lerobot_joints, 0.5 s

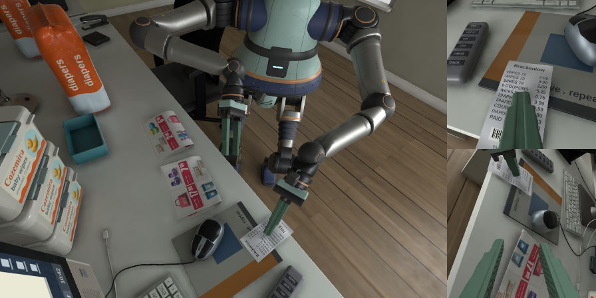R joints 90 41 -99 123 -145 72 30, 515 -105 116, 76 13 -64, 61 -48 63, 44. L joints 64 17 -75 67 -144 41 37, 680 32 19, 72 -32 -62, -41 -91 -1, 0. Torso joints 226. Camera 944 -69 645, -63 -8 -77, -18 98 4
{"right_j1.pos": 90.1, "right_j2.pos": 41.2, "right_j3.pos": -98.9, "right_j4.pos": 123.3, "right_j5.pos": -145.4, "right_j6.pos": 72.1, "right_j7.pos": 29.6, "right_grip.pos": 56, "left_j1.pos": 64.4, "left_j2.pos": 17.3, "left_j3.pos": -74.8, "left_j4.pos": 67.3, "left_j5.pos": -143.5, "left_j6.pos": 41.1, "left_j7.pos": 36.5, "left_grip.pos": 0, "t1.pos": 226.5}

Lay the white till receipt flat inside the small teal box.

{"right_j1.pos": 90.1, "right_j2.pos": 41.2, "right_j3.pos": -98.9, "right_j4.pos": 123.2, "right_j5.pos": -145.4, "right_j6.pos": 72.2, "right_j7.pos": 29.6, "right_grip.pos": 56, "left_j1.pos": 60.8, "left_j2.pos": 26.5, "left_j3.pos": -73.9, "left_j4.pos": 80.4, "left_j5.pos": -146.6, "left_j6.pos": 43.5, "left_j7.pos": 39.9, "left_grip.pos": 0, "t1.pos": 226.5}
